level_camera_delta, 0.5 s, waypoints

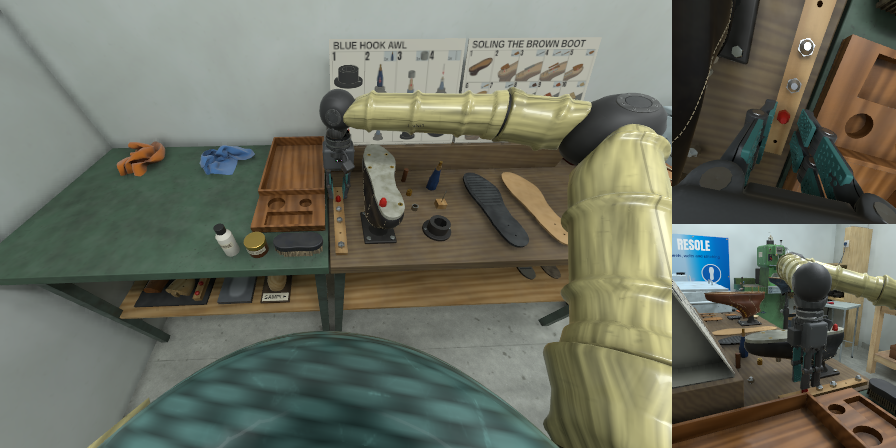R 6 443 535, 0 100 -1, -100 0 -4, 29. Camera 501, 0 75 66, 100 0 0

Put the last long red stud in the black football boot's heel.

R501525500501501500500
